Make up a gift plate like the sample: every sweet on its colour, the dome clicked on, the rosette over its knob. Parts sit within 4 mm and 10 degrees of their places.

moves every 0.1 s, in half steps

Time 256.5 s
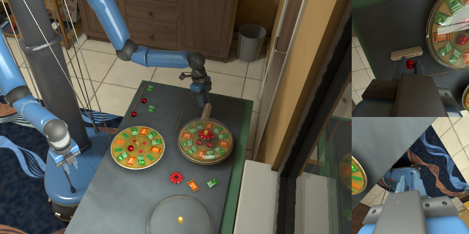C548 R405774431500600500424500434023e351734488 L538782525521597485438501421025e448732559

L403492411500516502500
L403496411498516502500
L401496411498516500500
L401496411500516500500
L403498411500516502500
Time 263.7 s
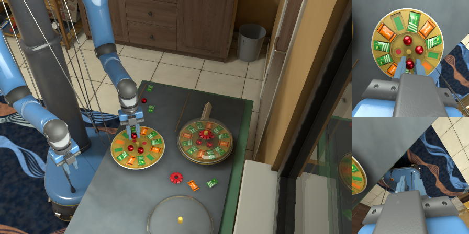C548 R405774431500600500424500434023e351734488 L461781475506597475403500476025e425735563

L500502502500500500500
hold
hold
hold
L500516500
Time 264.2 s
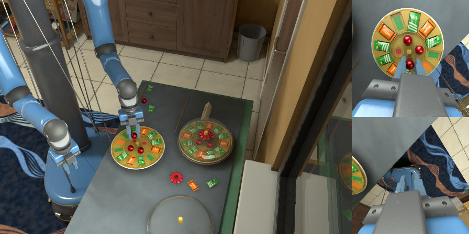C548 R405774431500600500424500434023e351734488 L461781475506597475403500476025e425735563

L500530500
L498530500
L498524500500502500500
L500516500
L500510500500500500505
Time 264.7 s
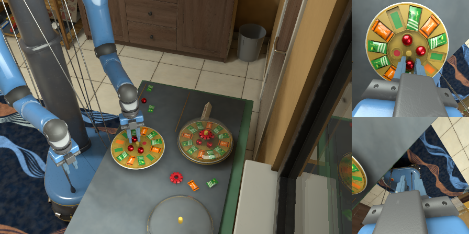C548 R405774431500600500424500434023e351734488 L461787475506597475403500476025e425735563

L500506500
hold
hold
hold
hold
R530504497500476500511 L500474500
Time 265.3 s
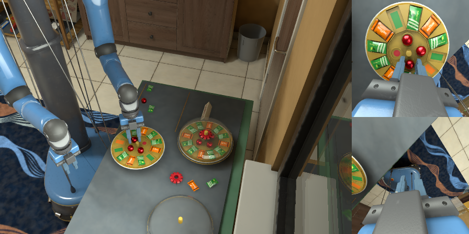C548 R405775431500600500426500433023e351734488 L461787475506597475403500476030e425735563

R562504492500448500500 L506448504500496500500
R586502489500428500500 L535446527502476502500
R598504487500418498500 L564460550506454504500
R592512489500424498500 L568476554506450504500
R572518492498440498500 L555488544504458504500
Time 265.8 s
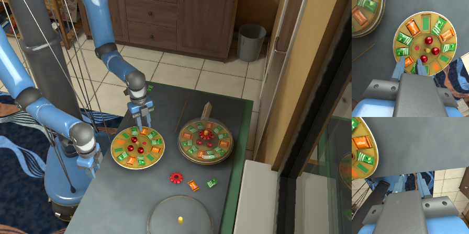C548 R428776429500600500484500401034e365729479 L473775485510598480415499448030e426735563

R540514497498466498500 L531496527504476502500
L508500508502492500500
hold
hold
L500502500
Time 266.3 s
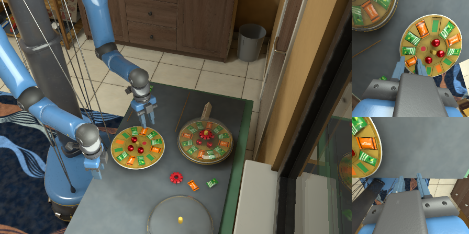C548 R431777428500600500493500400034e368727477 L475774487511598482419499442030e426735563

hold
B500500501
B500498506
B500495513
B499492521
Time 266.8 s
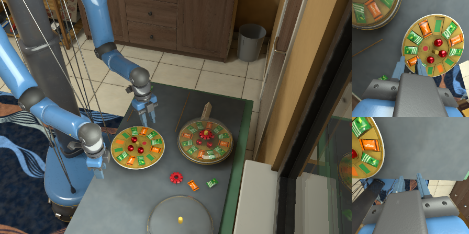C548 R434777429500600500496500400034e369728477 L476774489512598483420499440030e425735564

B499490528
B499488534
B499485540
B498483546
B498481553
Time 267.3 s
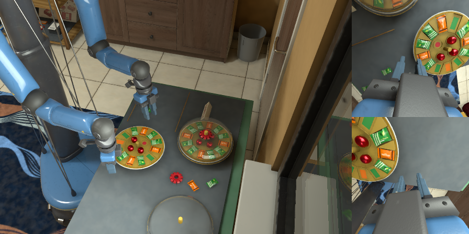C548 R445777436500600500511500401034e373728474 L477774502514598484430499428030e417735567

B498480558
B499478563
B499476567
B498474571
B498473574
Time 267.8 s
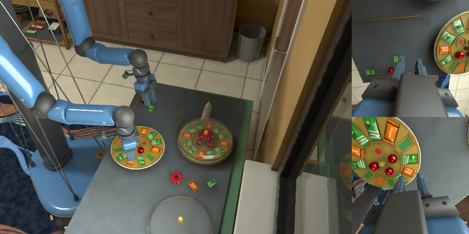C548 R459777449500600500533500406034e382727469 L476774520517598488448499415030e401735571

B498473577
B498472580
B498471582
B499470583
B499470583
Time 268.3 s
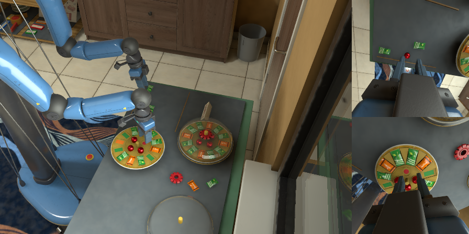C548 R474777474501600500562500422034e393727467 L466774547520598494480499402030e381735570

B498471583
B498471582
B498471580
B498472579
B498473577
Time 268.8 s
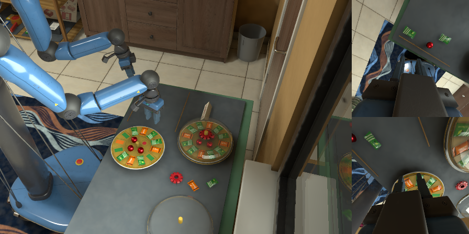C548 R480777499501600500583500445034e405727468 L450774567521598501510499401030e362735562

B499474573
B499475569
B498477565
B498478561
B498480557
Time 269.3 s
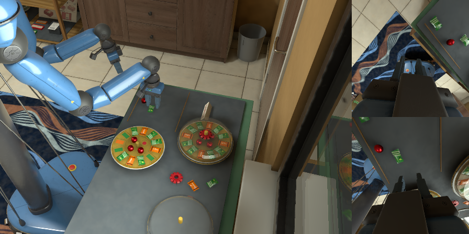C548 R479777521500600500595500467034e414727472 L433774578520598506535499406030e348735551

R500502500 B499482551
B499484545
B499486538
B498489532
B499491525
